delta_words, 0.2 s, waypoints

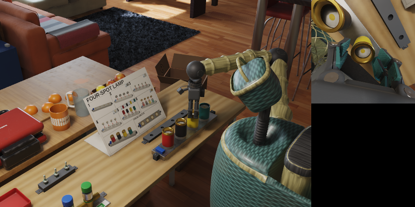R 181 995 1489, 0 100 0, 13 0 99, 71. Base. Camera 1120, 0 54 84, 100 1 0

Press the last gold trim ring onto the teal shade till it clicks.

R up 11 tipaway 0 B500500500
